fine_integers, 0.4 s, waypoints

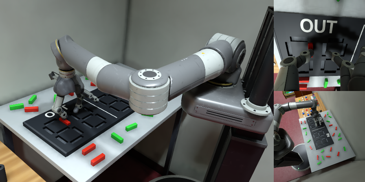R 596 143 853, -2 -6 -100, -34 -94 6, 35, tips 0 -30 175, 30 125 157, 0 29 178, -30 125 157. Camera 154 883 1439, 20 -86 -48, -95 -28 11
59633,14254,85267,30394,-5259,-97,3527,0,-2972,17516,3034,12479,15688,0,2885,17785,-3034,12480,15687

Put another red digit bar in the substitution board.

60600,12479,87198,30277,-5250,-149,3637,0,-3135,17594,3034,12518,15703,0,2845,17775,-3034,12519,15702
